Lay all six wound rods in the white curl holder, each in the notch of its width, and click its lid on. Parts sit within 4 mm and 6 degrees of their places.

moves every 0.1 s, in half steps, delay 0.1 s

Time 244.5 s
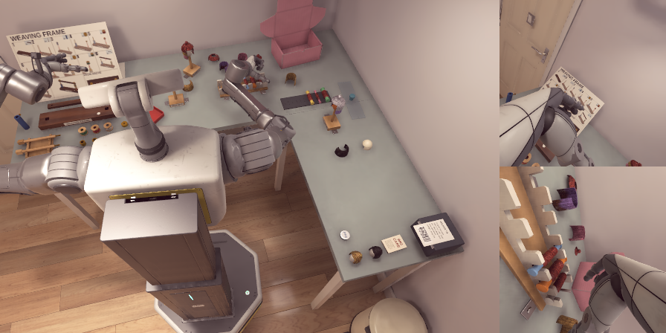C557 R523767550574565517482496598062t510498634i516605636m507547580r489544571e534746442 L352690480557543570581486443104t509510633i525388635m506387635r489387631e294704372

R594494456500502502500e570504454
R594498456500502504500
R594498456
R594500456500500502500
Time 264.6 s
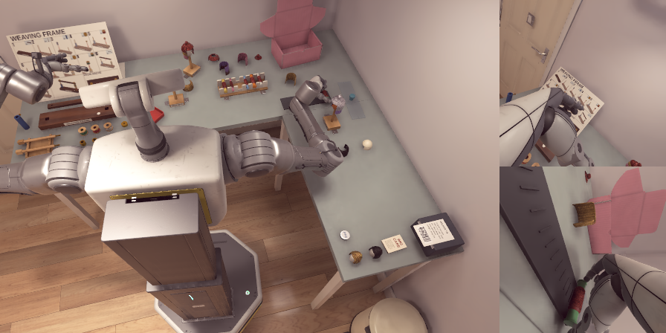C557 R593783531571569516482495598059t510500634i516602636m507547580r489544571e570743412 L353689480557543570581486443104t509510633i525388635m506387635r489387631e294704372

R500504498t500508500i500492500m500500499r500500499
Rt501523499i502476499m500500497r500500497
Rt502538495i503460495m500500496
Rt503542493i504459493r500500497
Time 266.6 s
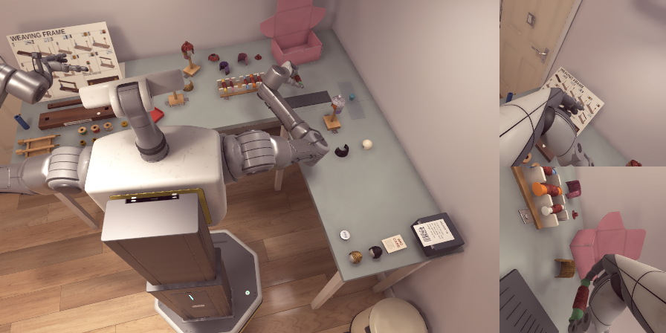C557 R556766537572567516482495598048t511507634i516595636m507548567r488547560e558745425 L353690480557543570581486443104t509510633i525388635m506387635r489387631e294704372

R392498516t502528497
R394498516t502528497i502473497
R394500514500500498500t502528497
R392500514t502528497e428496542
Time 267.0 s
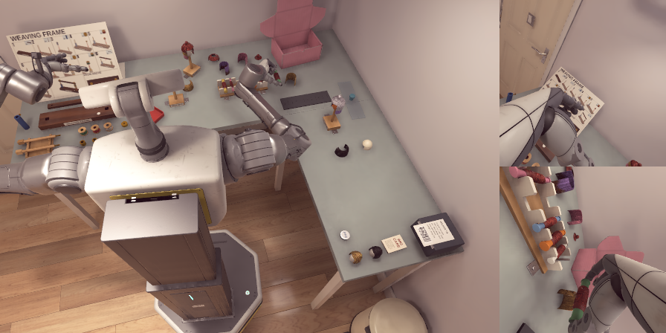C557 R533765541573566517482495598049t511507634i516595635m507548567r488547560e543749434 L353690480557543570581486443104t509510633i525388635m506387635r489387631e294704372

R394498516500498500500t502528497
R396498516500498500500t502527497
R396502514t502527498i502474498
R408508512t502527498
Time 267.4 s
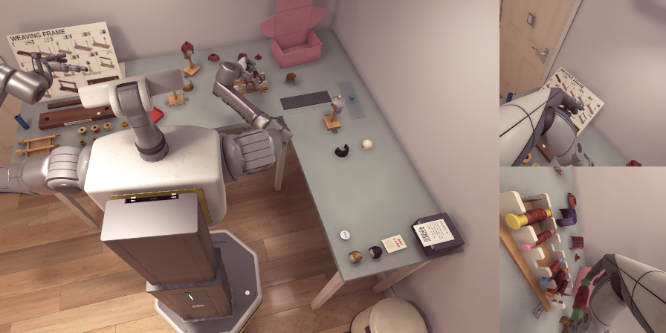C557 R506766546574565517481495598049t511507634i516595635m507548567r488547560e522747444 L353690480557543570581486443104t509510633i525388635m506387635r489387631e294704372

R424514510t502526498
R450524506t502529497i502473497
R472528502t502531496i502472497
R490520500t502531496i502471497
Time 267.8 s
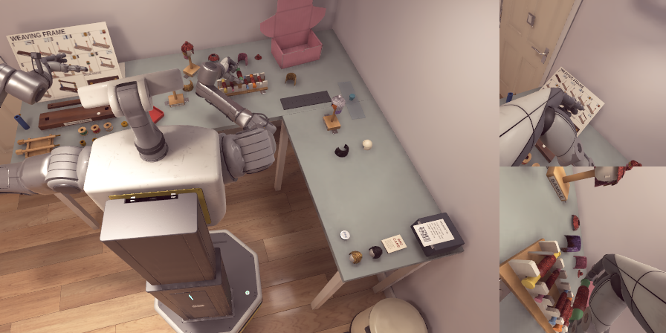C557 R491769548574565517482495598049t511507634i516595635m507548567r488547560e513747447 L352690480557543570581486443104t509510633i525388635m506387635r489387631e294704372

R500506500500500500500t502530497i502472497
R502500498t502528497
Rt502528497i502473497
Rt502527497
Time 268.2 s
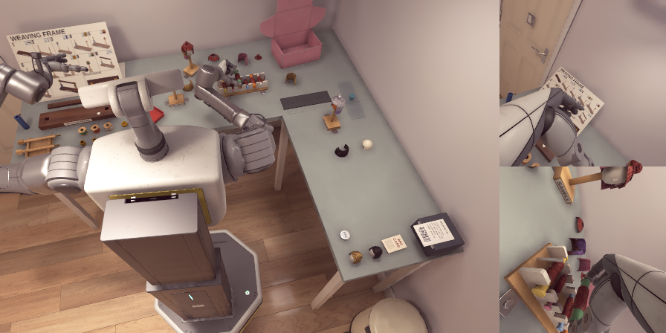C557 R490772548574565517482495598049t511507634i516595635m507548567r488547560e511747447 L353690480557543570581486443104t509510633i525388635m506387635r489387631e294704372

R504512498t502527498i502474498
R506532496500502500500t502527498
R504538496t502526498
R502532498t502524498i501478498
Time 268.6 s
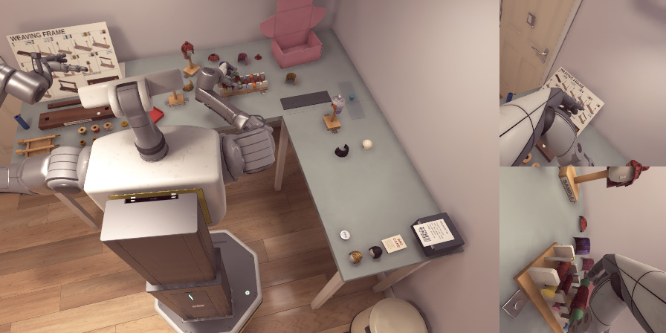C557 R490777548574565516483496598049t511507634i517594636m507548567r488547560e510748446 L353690480557543570581486443104t509510633i525388635m506387635r489387631e294704372

R502522498t500510500i500491500
R500512498t500499500i500501500
hold
R500498498
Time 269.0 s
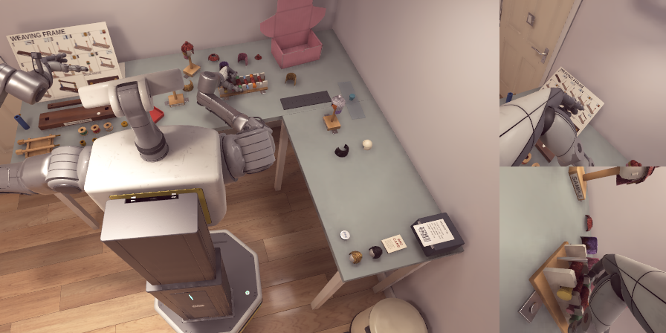C557 R490781548574565516482496598051t511505634i517596635m507548567r488547560e510749445 L353690480557543570581486443104t509510633i525388635m506387635r489387631e294704372

Rt500499500i500501500
Rt500498500i500502500
Rt499496500i500505500m500499503r500499502
Rm500499506r501497506
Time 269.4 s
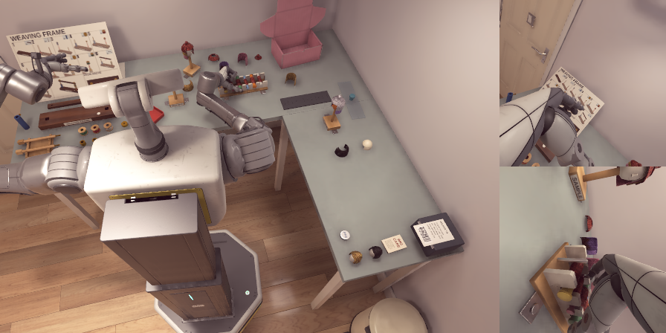C557 R490781548574565516482495598055t511503634i517599636m507548568r488547561e509749445 L353690480557543570581486443104t509510633i525388635m506387635r489387631e294704372

R504490498m500499506r501497507
R504474498t500496500i500504500m500500507r501498507
R512458496500502500500m500500506r500499505e512488512
R524444496500506500500m500500505
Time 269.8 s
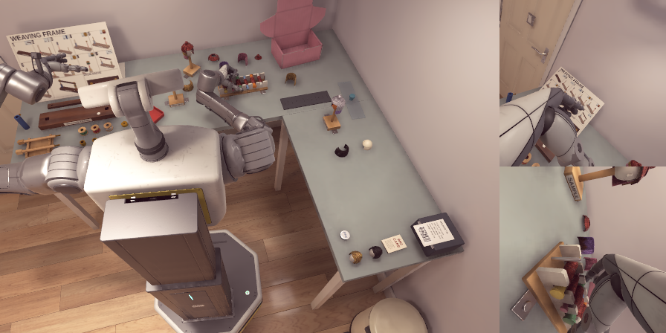C557 R491776548574565516483495598062t510498634i517605635m507547577r490543569e511748446 L352690480557543570581486443104t509510633i525388635m506387635r489387631e294704372

R546442494500510502500m500500503r500500502
R576450490500516502500
R598468486500520500500t501503500i500497500r500500501
R606484486500520500500t501506500i500493500
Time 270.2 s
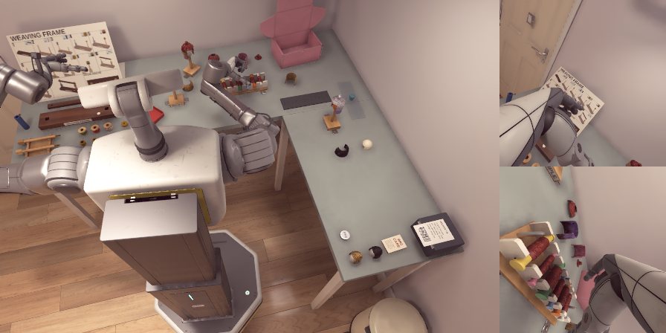C557 R503766546575566509492495600063t510497634i517605635m507547579r489543571e516746446 L353690480557543570581486443104t509510633i525388635m506387635r489387631e294704372

R610494486500520502500t502509500i500491500
R612500486500522502500t502510500i500490500
R610498486500522500500t502510500i500490500e546492494
R610498486500522500500t502511500i500489500e546488494
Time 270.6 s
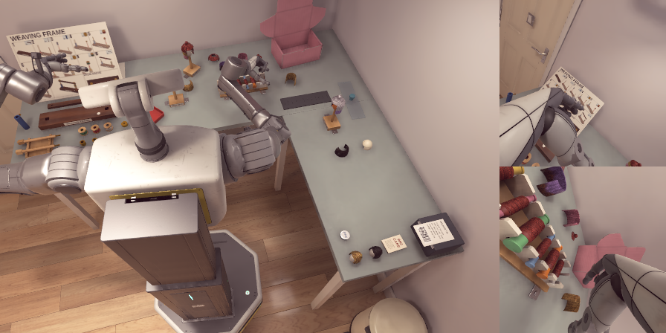C557 R527765543574567498507495600047t512508634i517594636m507547580r489543571e527747444 L353690480557543570581486443104t509510633i525388635m506387635r489387631e294704372

R610498486502524502500t502510500i500489500e540488494
R610498486502524502500t502510500i500490500
R610500486500522502500t501507500i499495500
R610500486500522502500t500501500i500497500
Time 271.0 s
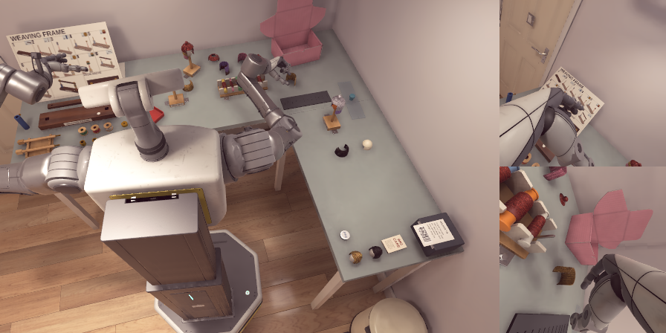C557 R551765539572568485525495597028t514520634i517580636m507547580r489543571e537745442 L353690480557543570581486443104t509510633i525388635m506387635r489387631e294704371

R612498486500524502500t500501500i500499500
R610498486500522502500t499499500i500497500
R612496486500522500500t500507499i501491498m500500499r500500499
R610498486500522500500t500502500i499500500m500500501r500501500
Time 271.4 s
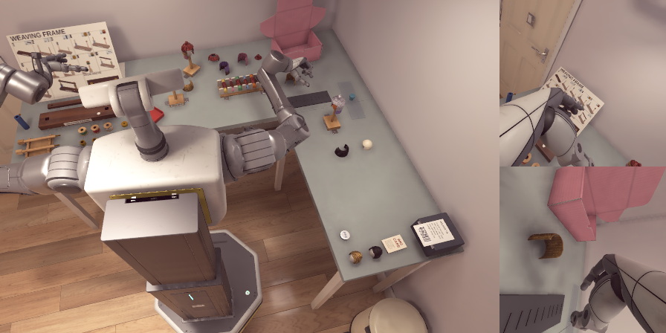C557 R575766536567569473541496591025t514521634i516578636m507547580r489543571e544741441 L353690480557543570581486443104t509510633i525388635m506387635r489387631e294704371

R610498486502522502500i500502500r500500501
R610498486502520502500r500500501e526466514
R608498486500520502500e524460518
R608500486500518500500e514458524
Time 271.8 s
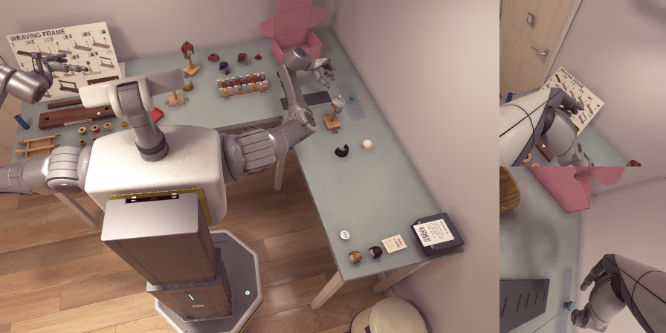C557 R602766532559570460558497581023t514523634i517578635m507547580r489543572e551733444 L353690480557543570581486443104t509510633i525388635m506387635r489387631e294704371

R598506488502516500500
R582520490502514500500
R560528490502510500500
R534532494
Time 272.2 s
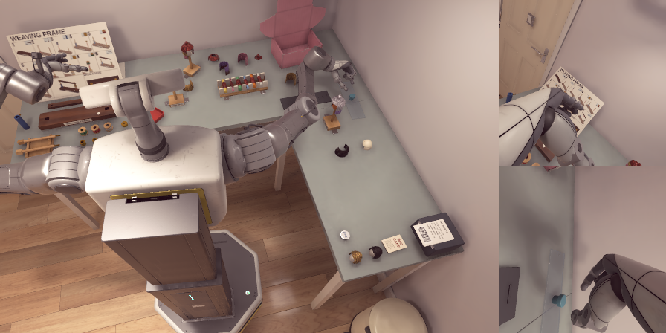C557 R619769530554571454567497575023t514523634i517578635m507547580r489543572e551726449 L353689480557543570581486443104t509510633i525388635m506387635r489387631e294704371

R514526498
R502512498
hold
hold
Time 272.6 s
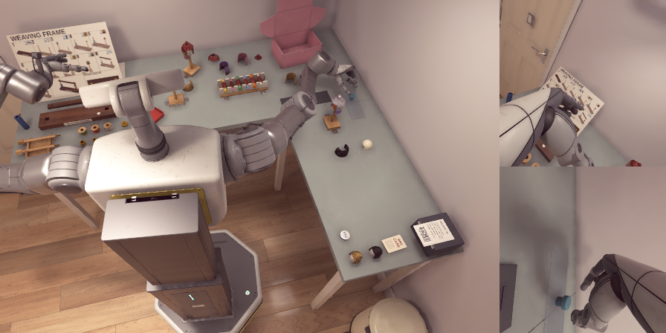C557 R623774530554571454567497574023t514523634i517578635m507547580r489543572e548723452 L353690480557543570581486443104t509510633i525388635m506387635r489387631e294704371

R498498498500500500500
hold
R498496496
hold
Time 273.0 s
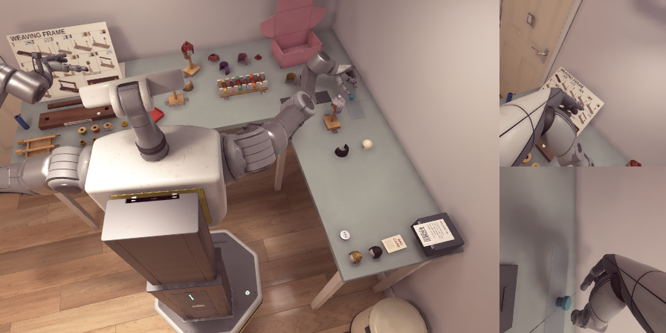C557 R622774530554571454567497574023t514523634i517578635m507547580r489543572e548723453 L353690480557543570581486443104t509510633i525388635m506387635r489387631e294704371

hold
R506508492
R510518488
R508524488
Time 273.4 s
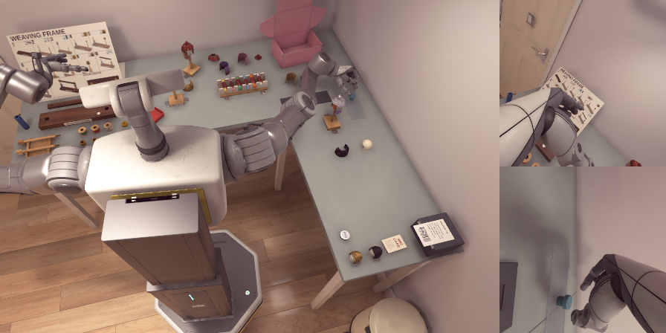C557 R623775529554571454567497574023t514523634i517578635m507547580r489543572e548723452 L353689480557543570581486443104t509510633i525388635m506387635r489387631e294704371

R506526490
R502524494500500500500e464482528
R500512494e472484524
R502500494e486492510
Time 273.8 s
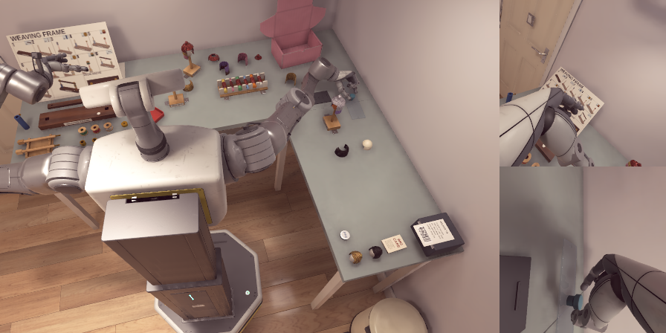C557 R625781528554570454567497574023t514523634i517578635m507547580r489543572e544722456 L353689480557543570581486443104t509510633i525388635m506387635r489387631e294704371

hold
hold
Rt500502500i499499500
Rt501505500i500496500
hold
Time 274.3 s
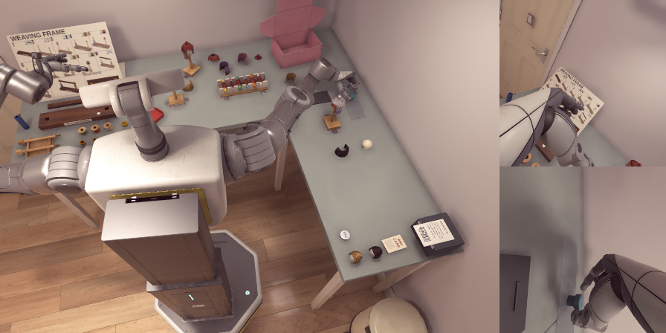C557 R625781528554571454567497574023t514523634i516578635m507547580r489543572e542721457 L353689480557543570581486443104t509510633i525388635m506387635r489387631e294704371

Rt501505500i500495500
Rt501504500i500496500
Rt501504500i500496500
Rt501504500i500495500
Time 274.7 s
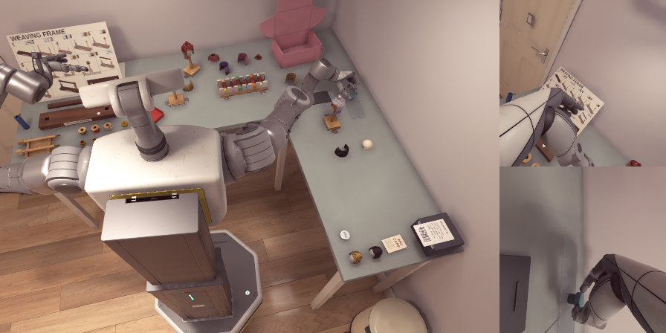C557 R625781528554571454567497574014t515529634i516572635m507547580r489543572e542721457 L353689480557543570581486443104t509510633i525388635m506387635r489387631e294704371

Ri500495500
Rt500499500i500495500
Rt500503499i500497499m500500499r500500499
Rt501508498i501493498m500500497r500500497
Rt501514496i502490496m500500496
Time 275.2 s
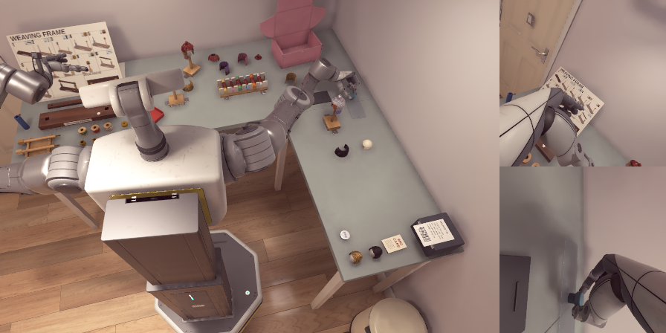C557 R625781528554571454567497574012t515530634i516569636m507547580r489543572e542721457 L353689480557543570581486443104t509510633i525388635m506387635r489387631e294704371

Rt501513497r500500497
Rt501513497i502489497m500500497r500500497
Rt501512497m500500497r500500497
Rt500511497m500500497r500500497
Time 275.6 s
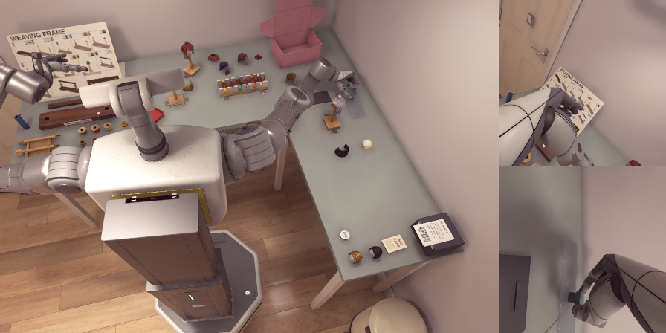C557 R625781528554571454567497574009t516532634i517568635m507547576r489544568e542721457 L353689480557543570581486443104t509510633i525388635m506387635r489387631e294704371

Rt500511497m500500497r500500497
Rt501511497m500500497r500501497
Rt501511497m500500497r500501497
R496494494t501511497m500500497e516508492
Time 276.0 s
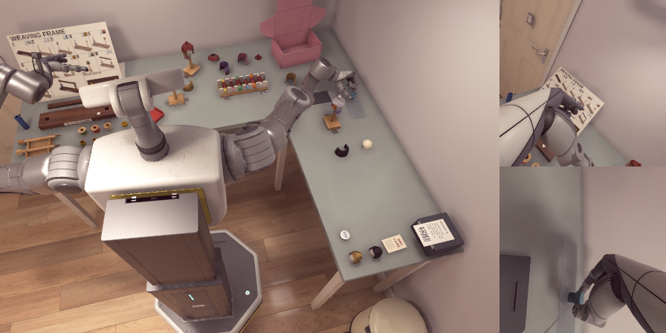C557 R625781528554571454567497574009t516533634i517569635m507547572r489544563e542721457 L353689480557543570581486443104t509510633i525388635m506387635r489387631e294704371

R498480494t501511497m500500497r500501498e540514474
R502460492t501511497m500501497e556514462
R500442492500494500500t501511497r500501499e562510458
R492428494500486500500e564508452
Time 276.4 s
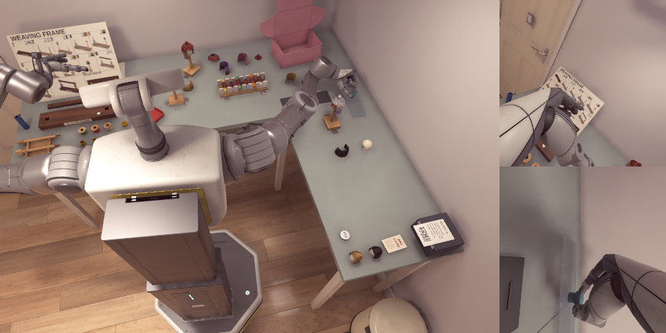C557 R625777528554571454567497574009t516533634i517569635m507548569r489545561e550724451 L353690480557543570581486443104t509510633i525388635m506387635r489387631e294704371

R482414496500480502500
R460412498500474502500t501511497r500501499
R436420502500470500500
R416442506498468500500
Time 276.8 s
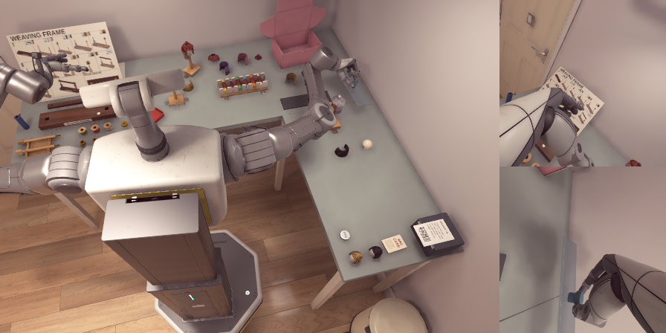C557 R620760528560571464555497584010t516533634i517569635m507548568r489546561e565725438 L353689480557543570581486443104t509510633i525388635m506387635r489387631e294704371

R402466510498468500500
R394486512498466500500
R392496512500464502500e500518486
R392500512500464502500e498514490
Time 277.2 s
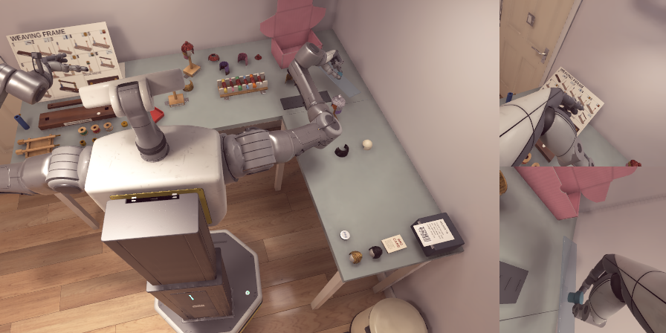C557 R600752531568570480532496595010t516533634i517569635m507548568r489547560e568729432 L353690480557543570581486443104t509510633i525388635m506387635r489387631e294704371

R394500510500464500500
R394500510500464502500
R394500512498462502500
R396500512498462500500
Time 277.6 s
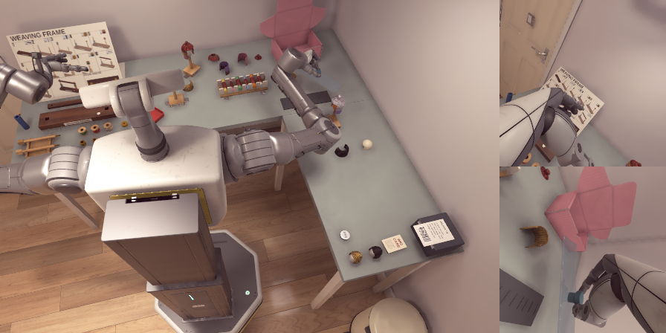C557 R577752535571571499505496600010t516533634i517569635m507548568r489547560e568733429 L353689480557543570581486443104t509510633i525388635m506387635r489387631e294704372

R396502512500462502500
R396502512500462502500
R396502512500462502500e488502512
R396500512500464502500
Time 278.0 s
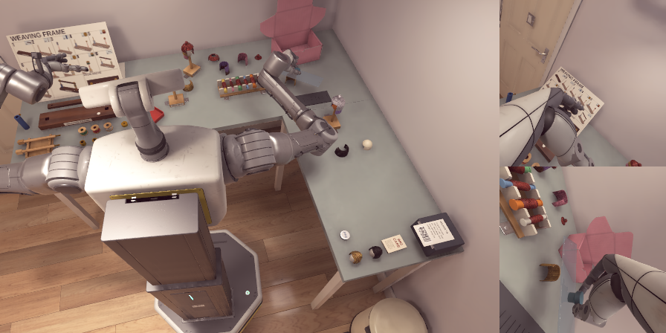C557 R552752539568571521474497596010t516533634i517569635m507548568r489547560e565735430 L353690480557543570581486443104t509510633i525388635m506387635r489387631e294704372

R396500512500464502500
R394498512500462502500
R396498512500462502500
R398500512500464502500
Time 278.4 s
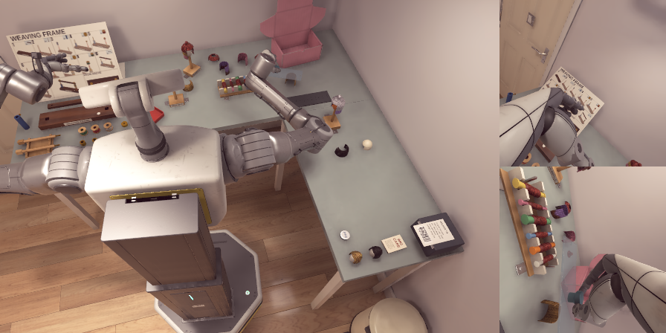C557 R528752543559571538448497586010t516533634i517569635m507548568r489547560e561736434 L353690480557543570581486443104t509510633i525388635m506387635r489387631e294704372

R396504514500466502500
R402512514500468502500
R408526512500470502500
R428538508502474500500
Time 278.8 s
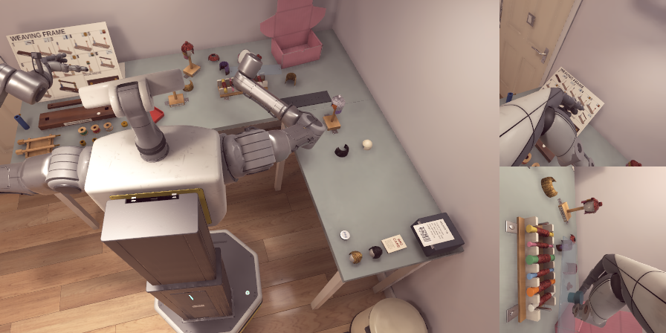C557 R508753546549571550431497572010t516533634i517569635m507548568r489547560e555736438 L353690480557543570581486443104t509510633i525388635m506387635r489387631e294704372

R454546504502478500500
R476546502500484502500
R490540500
R498526498
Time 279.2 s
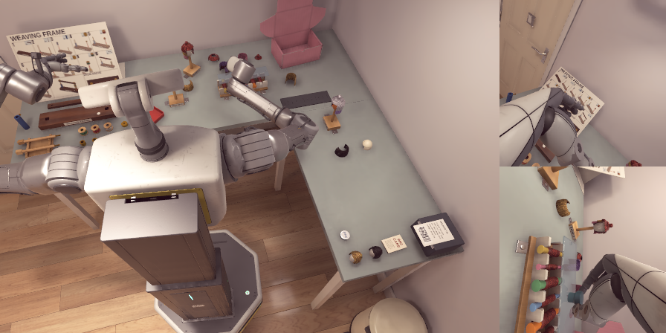C557 R496763548541571558420496560010t516533634i517569635m507548568r489547560e551739439 L353690480557543570581486443104t509510633i525388635m506387635r489387631e294704372

hold
R502500498
hold
hold
